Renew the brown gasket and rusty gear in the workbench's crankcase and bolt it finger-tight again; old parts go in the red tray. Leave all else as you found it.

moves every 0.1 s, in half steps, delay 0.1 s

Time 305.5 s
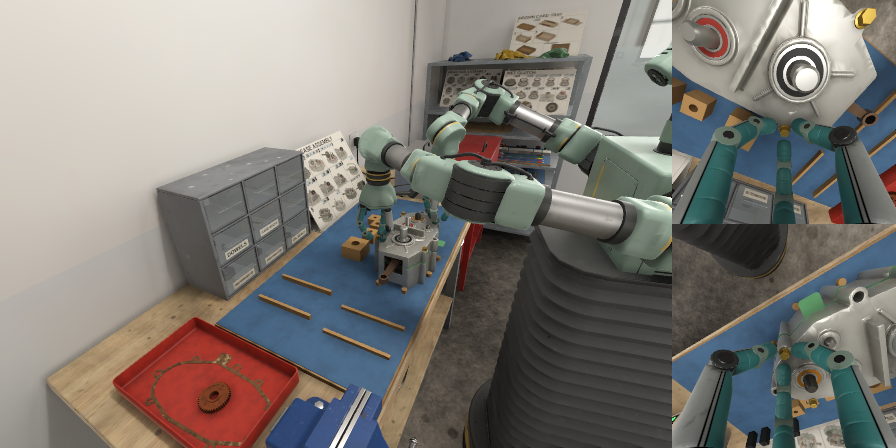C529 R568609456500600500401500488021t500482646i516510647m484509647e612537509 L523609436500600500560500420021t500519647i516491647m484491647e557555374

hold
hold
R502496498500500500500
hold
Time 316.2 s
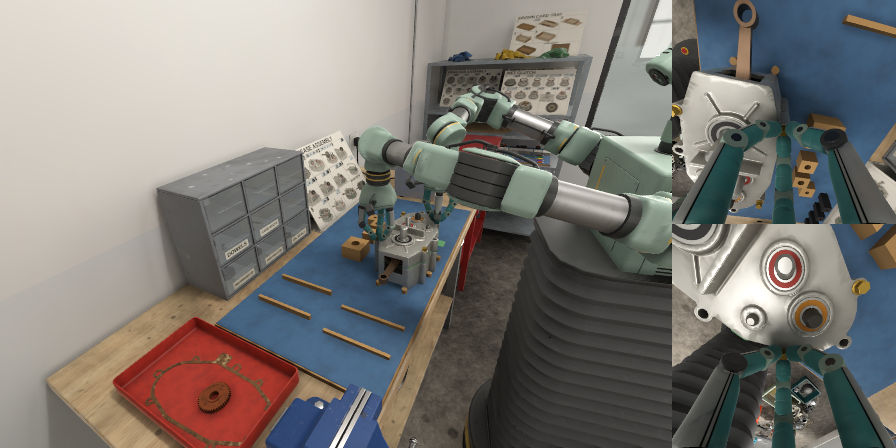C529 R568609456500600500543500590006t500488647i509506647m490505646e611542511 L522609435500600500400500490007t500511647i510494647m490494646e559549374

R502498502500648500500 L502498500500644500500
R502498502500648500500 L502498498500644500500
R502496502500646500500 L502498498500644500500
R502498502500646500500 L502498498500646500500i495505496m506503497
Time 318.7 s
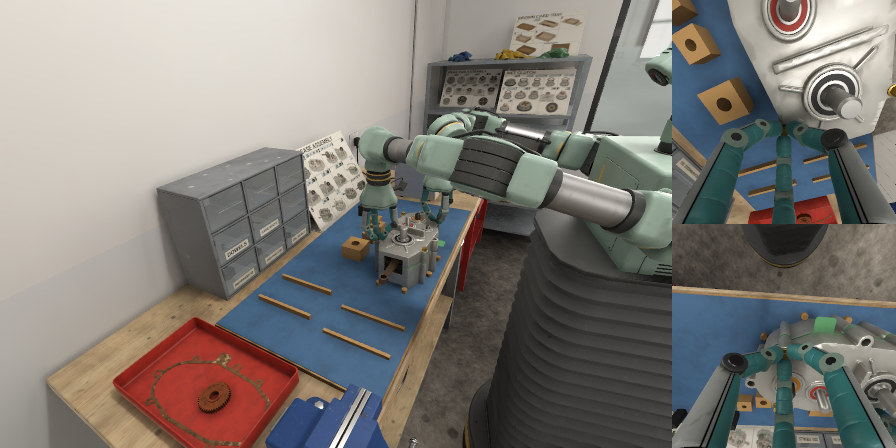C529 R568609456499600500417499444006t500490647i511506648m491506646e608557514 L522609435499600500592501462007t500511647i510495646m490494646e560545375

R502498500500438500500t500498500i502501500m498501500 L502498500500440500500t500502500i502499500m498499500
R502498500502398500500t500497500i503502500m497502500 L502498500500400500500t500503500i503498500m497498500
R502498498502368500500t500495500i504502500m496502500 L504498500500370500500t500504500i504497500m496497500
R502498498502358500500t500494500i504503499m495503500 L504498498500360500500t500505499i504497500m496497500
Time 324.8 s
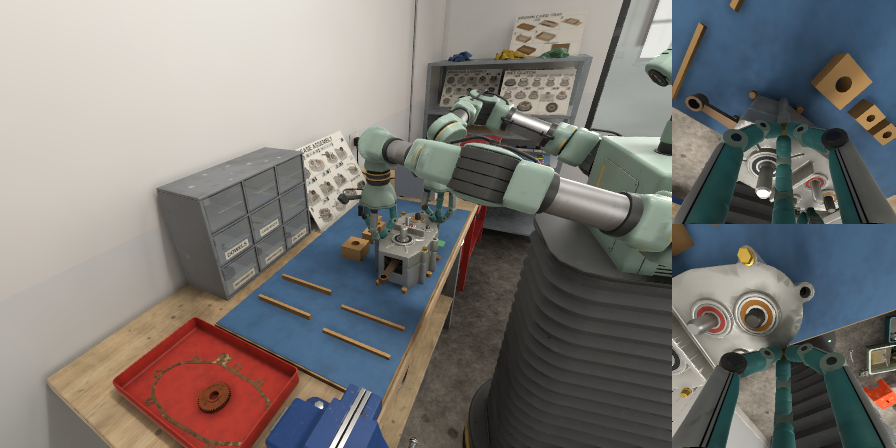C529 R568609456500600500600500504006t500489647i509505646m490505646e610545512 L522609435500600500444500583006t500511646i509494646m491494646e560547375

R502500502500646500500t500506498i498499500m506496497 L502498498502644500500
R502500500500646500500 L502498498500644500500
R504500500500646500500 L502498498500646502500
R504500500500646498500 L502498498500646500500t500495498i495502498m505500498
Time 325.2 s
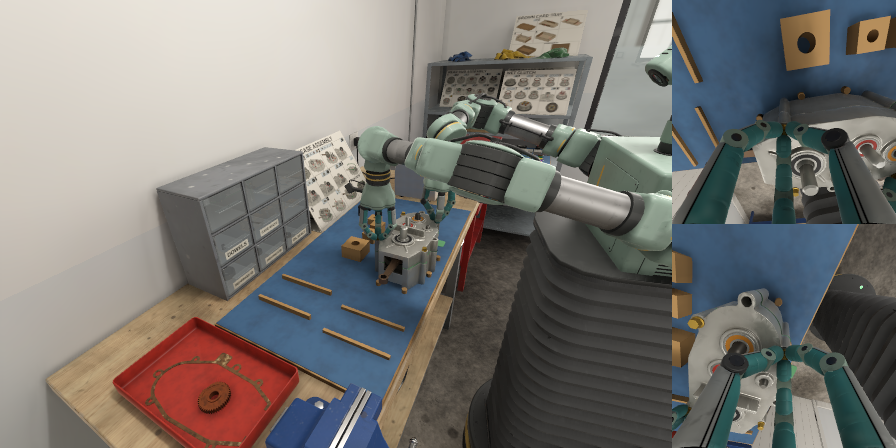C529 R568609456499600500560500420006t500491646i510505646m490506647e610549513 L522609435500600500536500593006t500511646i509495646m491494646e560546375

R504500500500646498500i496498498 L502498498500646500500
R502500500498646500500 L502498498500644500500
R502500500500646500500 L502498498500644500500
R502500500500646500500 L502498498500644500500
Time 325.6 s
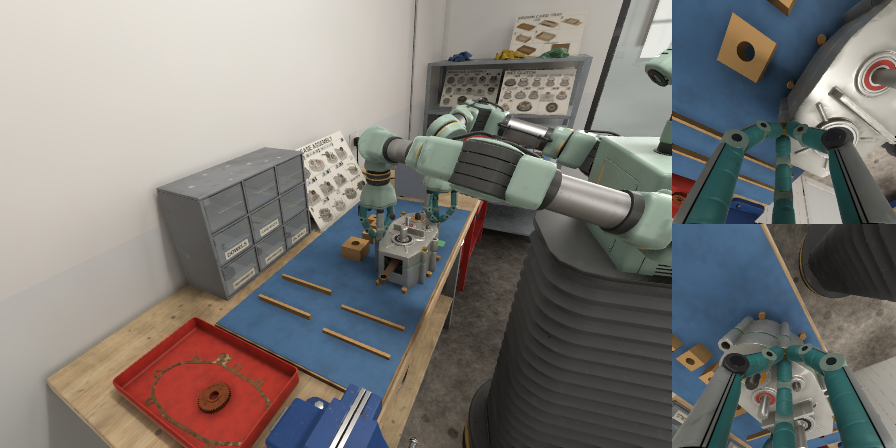C529 R568609456500600500489500401005t500491646i510506647m490506647e609552513 L522609435500600500590500543005t500511646i509494646m491494646e560546375

R502500500500638500500 L502500498500638500500
R500500498500598500500t500503498m506493496 L502500498500598500500m503502499
R502500498500552500500 L502500498500552500500
hold
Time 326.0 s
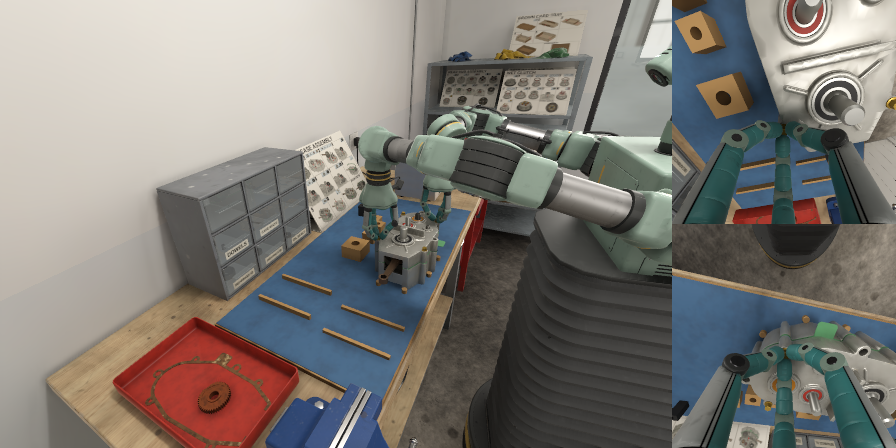C529 R568609456499600500419499441005t500491646i511505647m491505646e608556514 L523609435500600500593500463005t500511646i509494646m491494646e560545375

R502502500i494499497m504497497
hold
Rt500502499i495499498m503499499 L502498498500498500500t500497498i496502498m503501499
R502502498500492500500t500501500i498499500m501499500 L502500498500492500500t500499499i499501499m501500499
R502502498500476500500t500499500i501500500m499500500 L502500498500478500500t500501500i501500500m499500500
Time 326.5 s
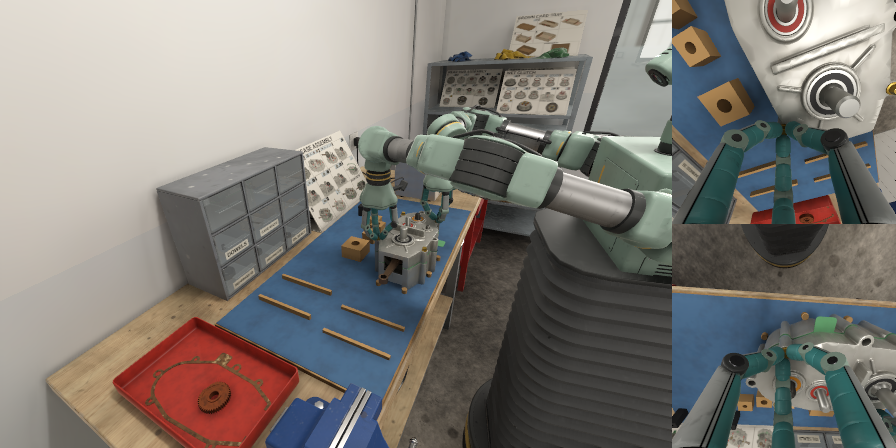C529 R568609456500600500417500445004t500492646i511506647m492503645e608556514 L523609435500600500592500460005t500511646i509494646m491494646e560545375

R502502498500438500500t500498500i502501500m498501500 L502500498500440500500t500502500i502499500m498499500
R502502498500396500500t500496500i503502500m497502500 L502498498500400500500t500503500i503498500m497498500
R502500498500368500500t500495500i504502500m496503501 L502498498500370500500t500504500i504497500m496498500
R502498498500356500500t500493500i505503500m494505501 L502496498500360500500t500506500i505497500m495498500
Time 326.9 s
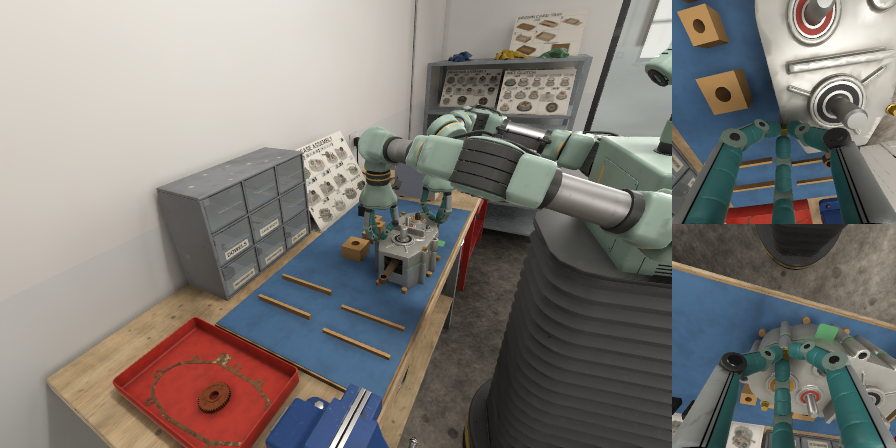C529 R568610456500600500436500423009t500489646i514507647m489504645e608555514 L522609435500600500599500488010t500513646i511493646m490493646e560545375

R502496498502356500500i502502500m496504501 L504496498500356500500
R502496498502356502500 L504496498500356502500
R502496498500356502500 L504498498500356502500e496516502
R502496498500356500500t500499501 L502498498500358502500i501500500
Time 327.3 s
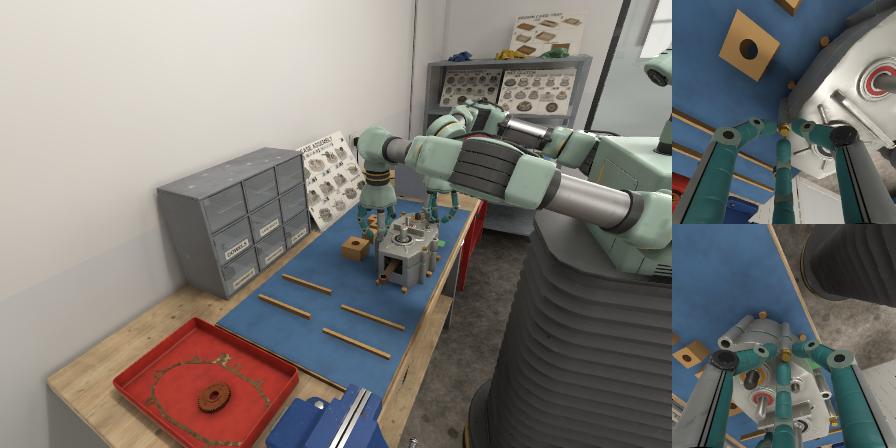C529 R568610456500600500526500403020t500482646i517509647m485508646e609549513 L522609435500600500568500573021t500519646i515490646m485491646e560546375

R502498498500356500500 L502498498502358500500
R502498498502356500500m499501500 L502498498500356500500
R502498498500356500500 L504498498500356500500m499500500
R504498498500354500500 L504498498500356500500
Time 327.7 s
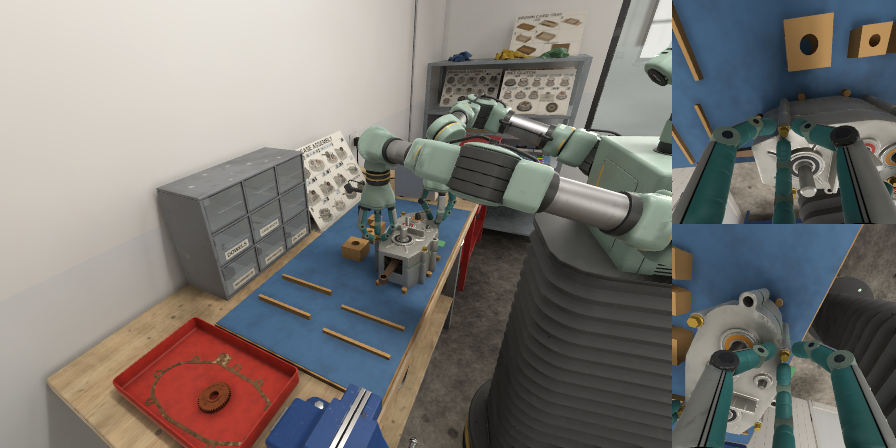C529 R568610456500600500590500455021t500482647i517509647m484509646e610546512 L522609435500600500491500600021t500519646i516490646m485491646e559548375

R504498500500356500500 L504498498500358500500
R502498500500356502500 L502498496500358500500
R502498498500356502500 L504498498500358500500
R502496498500356500500 L502498498500356500500
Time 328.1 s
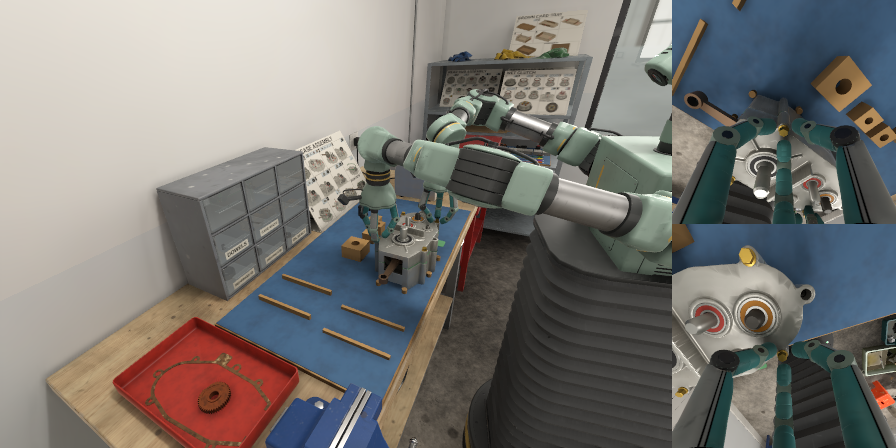C529 R568610456500600500596500528021t500482647i517509647m484509646e611544512 L522609435500600500426500567022t500519646i516490646m484491646e559548374

R502496498500356500500 L504498498500356500500
R500498498500356500500 L502498498500356500500
R502498498500354502500 L502498498500356500500
R502498498500354502500 L504498498500358500500
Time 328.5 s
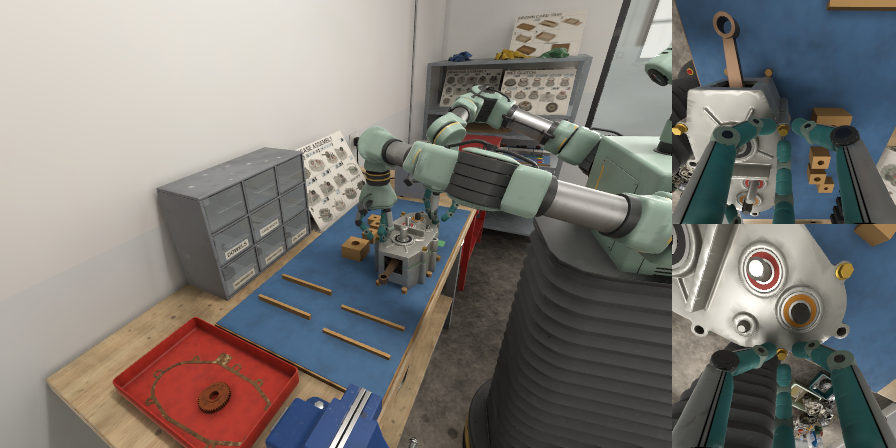C529 R568610456500600500532500595021t500482647i517509647m484509646e611541511 L522609435500600500402500479022t500519646i516490646m484491646e559550374

R502498500500356502500 L504498498500358500500
R502498500502356500500 L504496498500358500500
R502498498502356500500 L502496498500356500500
R502498498502356500500 L502498496500356500500
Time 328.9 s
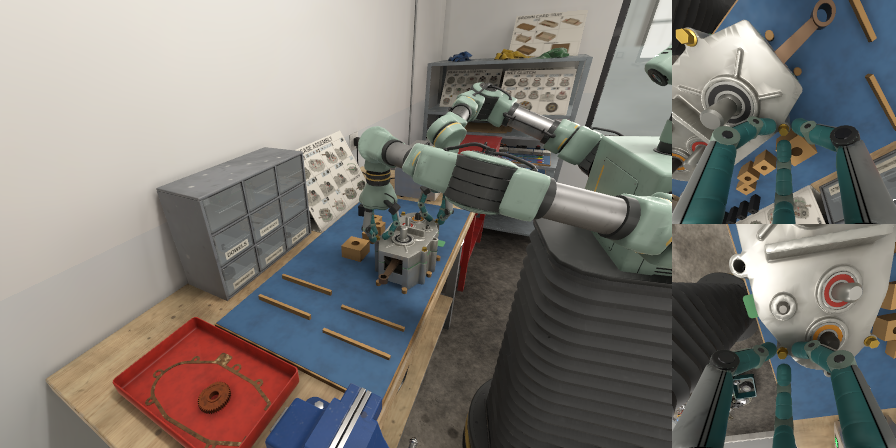C529 R568610456499600500459500591021t500482647i517509647m484509646e612539511 L522609435500600500442500419022t500519646i516490646m484491646e558551374

R502498498500356500500 L502498496500356500500
R502496498500356500500 L504498498500358500500e498522504
R502498498500356500500 L504498498500356500500
R502498498500364500500 L504498498500364500500
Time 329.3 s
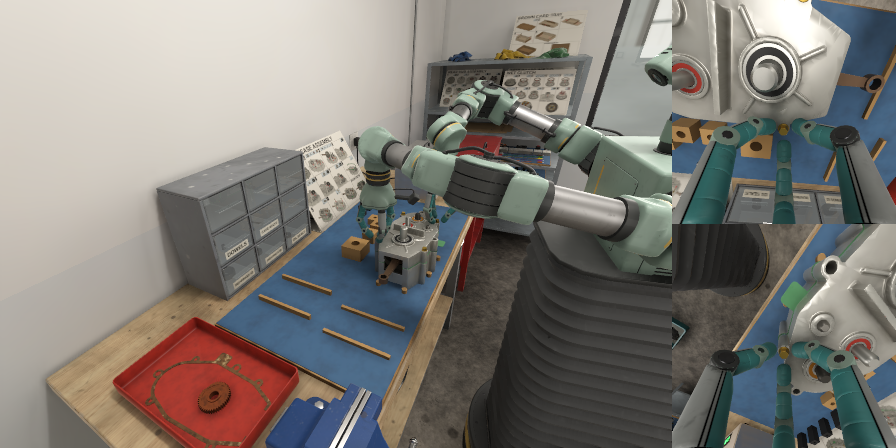C529 R568609456500600500402500519021t500482647i516509647m484509646e612537510 L522609435500600500533500406022t500519646i516490646m484491646e558553374

R502498498500402500500 L502498498500404500500
L502498498500450500500
hold
hold
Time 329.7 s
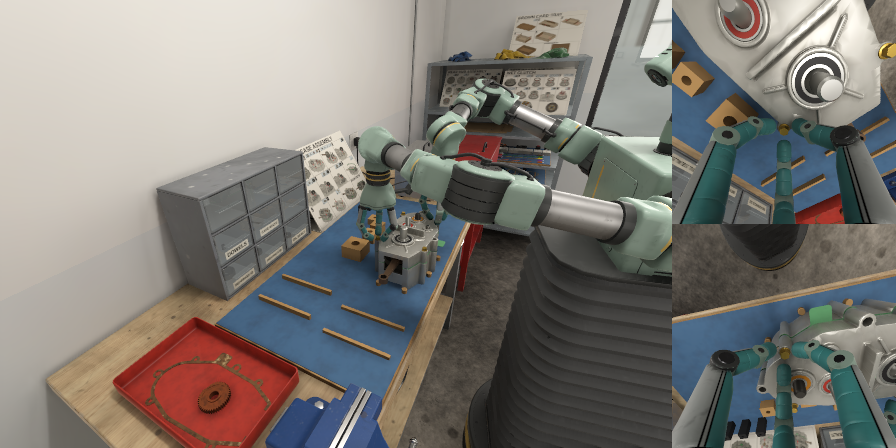C529 R568610456500600499406500466021t500482647i516509647m484509646e612537510 L522609435500600500576500435022t500519646i516490646m484491646e557555374

hold
Rt500505500i496498500m503498501 Lt500496500i497502500m502501500
Rt500506500i495497500m504498501 Lm503502500
Rt500506500i495497500m504498500 Lt500496500i496502500
Rt500506499i495497499m506497499 Lt500496500i496502500m503502500
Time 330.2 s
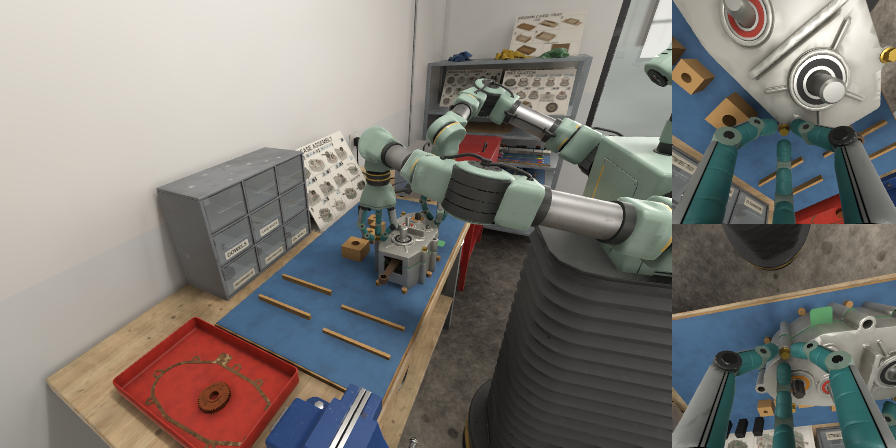C529 R568609456500600499406500466016t500485647i514508647m485508647e612537509 L522609435500600500576500435017t500516646i514491646m485491646e557555374

Rt500506499i494497499m501499499 Lt500496500i496502500m503502500
Rt500502499i497498499m502499499 Lt500496500i496503500m503502500
Rt500504498i493496496m505497497 Lt500501500i496503500m503502500
R502498500t500504498i493496496m506496497 Lt500501500i500501500m503502501
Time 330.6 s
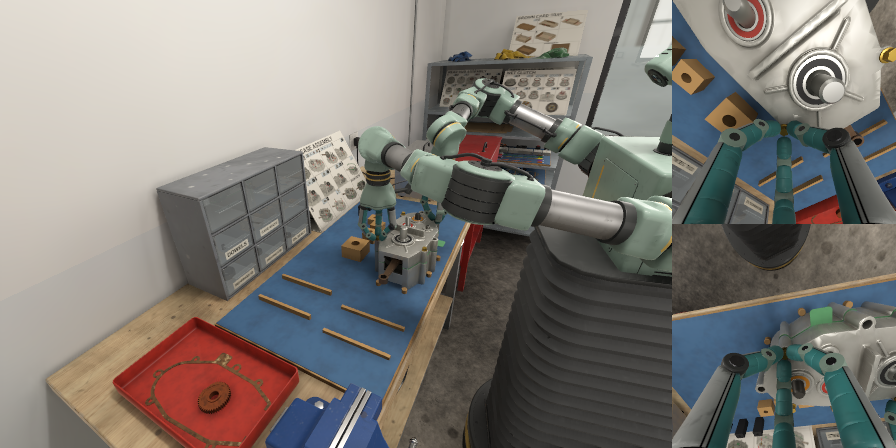C529 R568609456500600499406500466007t500490647i510506647m489506646e612537509 L523609435500600500576500435009t500512647i511493647m488494646e557555374

Ri495497497m504497498 Li501500500m504502501
Ri494498497m504498498 Lt500496498i495503497m503501498
Rt500504498i493497497m505498498 Lt500494498i492504496m505502496
Ri493497497m504498498
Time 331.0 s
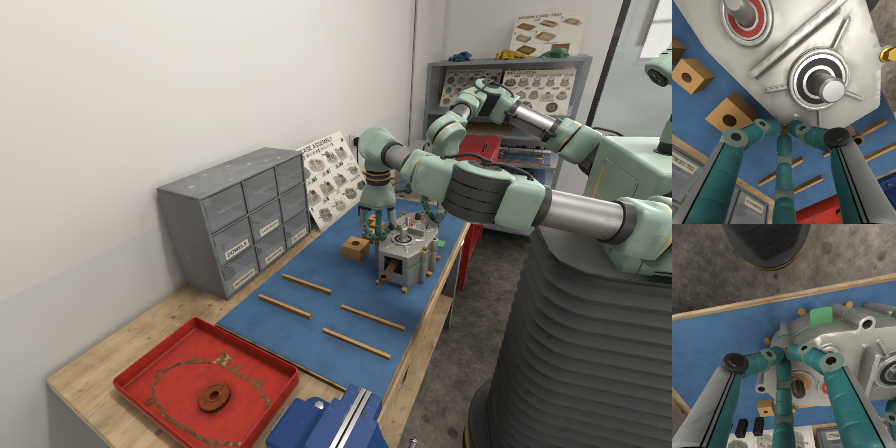C529 R568609456500600499406500466004t500491646i510505646m491505645e612537510 L522609435500600500576500435009t500513647i511494647m490495648e558555374

R502498500500506500500i492496496m505497498 L502498498500508500500
R502500500500546500500t500505497i491495495m506497497 L502498498500546500500
R502500500500594500500t500506497i490495495 L502498498500592500500
R502500500500630500500 L502498498500628500500i494505497
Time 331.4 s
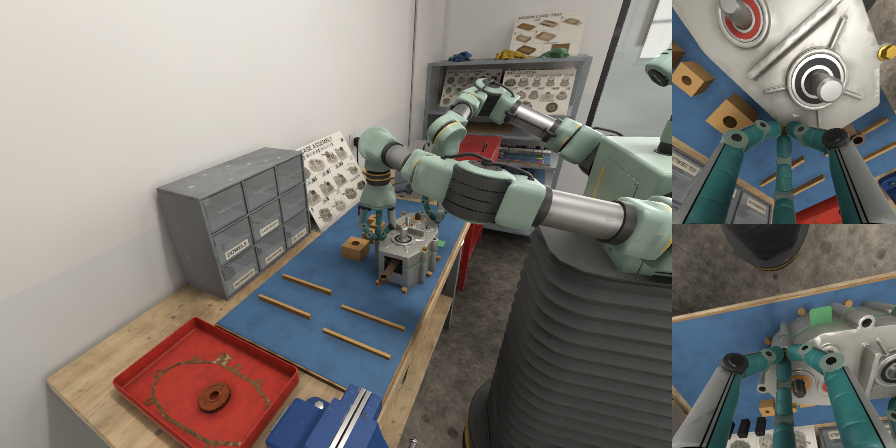C529 R568609456500600499402500478005t500491646i511506647m491505646e612537510 L523609435500600500567500426007t500511646i509494647m490495646e558554374

R500500500500644500500 L502498498500642500500
R500500500500646500500i491495495m504498498 L502498498500644500500t500495497i492506495m506503497
R500502500500648500500 L502498498500644500500i491507495
R500502500500648500500 L502500500500644500500t500494497m507504496
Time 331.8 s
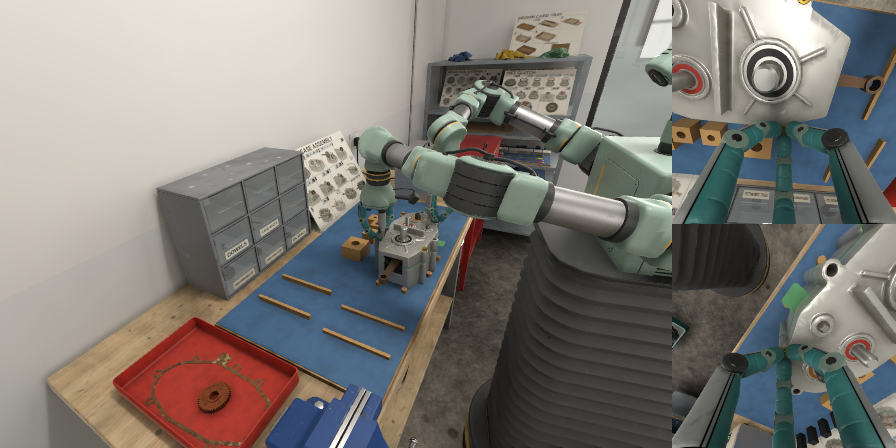C529 R568609456500600499412500548004t500491646i510505647m492504645e612538510 L523609435500600500502500400006t500511646i509494647m490495646e558552374

R500502502500648500500 L502500500500646500500t500495498
R500502502500648500500t500505498 L502502500500646500500t500498499i494505496m505502498
R500502502500646500500m502499499 L500502498500646500500t500498499i494503496
R502504502500646498500t501506497i494497497 L500504498500644500500
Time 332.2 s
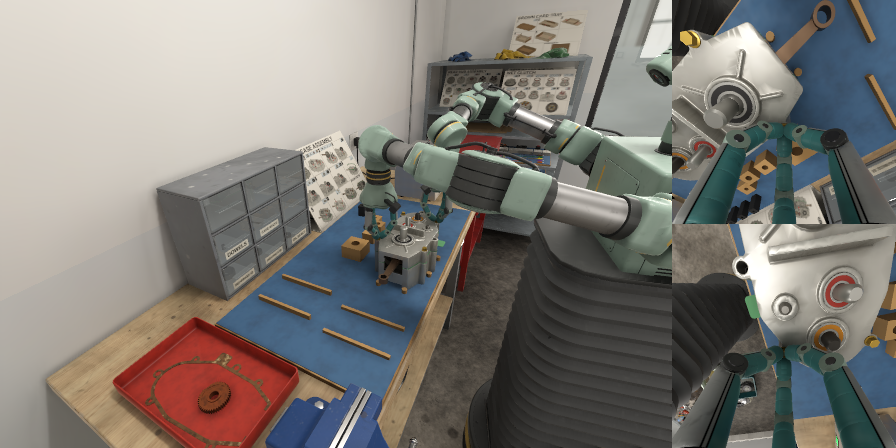C529 R568609456499600500480500598002t500490646i509504646m493504645e612540511 L523609435500600500426500433001t500508645i507496646m493496644e559550374

R502504502500646498500 L500504498500644500500
R502504502500648500500t500505498m504498498 L502504500500644500500t500497499i495504497m504502498
R502504502500648500500 L502504500500644500500
R502504502500648500500 L502504500500644500500
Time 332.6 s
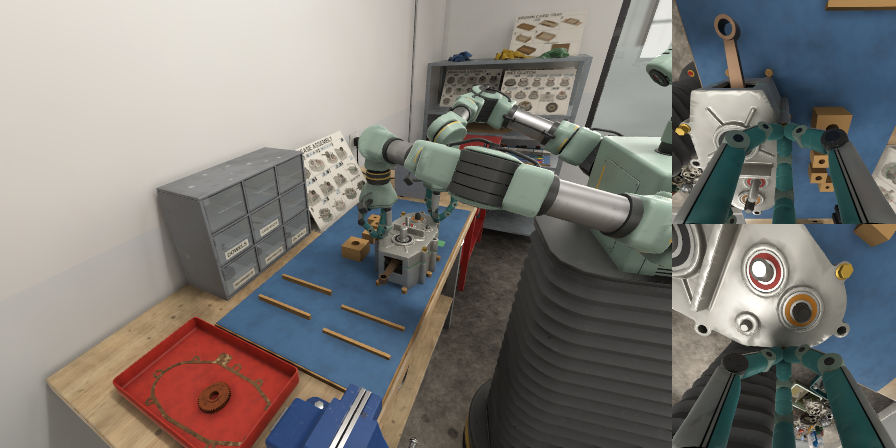C529 R568609456500600500561500579000t500491646i507503645m493504645e611542511 L523609435500600500401500512000t500508644i506496645m492496645e559549375

R502506502500648500500t500505497i494498497m505497497 L502504500500646500500
R502506502500648498500 L502504500500646500500
R502506502500646498500e494516502 L502504500500646500500
R500506500498646500500 L502504500500644500500
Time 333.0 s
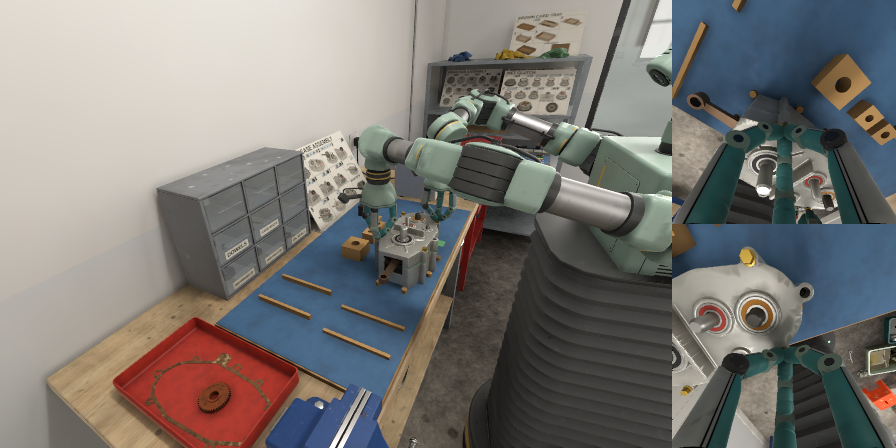C529 R568609456499600500600501505000t500493645i506504645m494505644e611545512 L523608435500600500444500583000t500507644i506495645m492496644e560547375

R502506502500646500500 L502504500500644500500
R502506502500648500500 L502504500500644500500
R502506502500648498500 L502506500500646500500
R500506502500648498500 L504506500500646500500
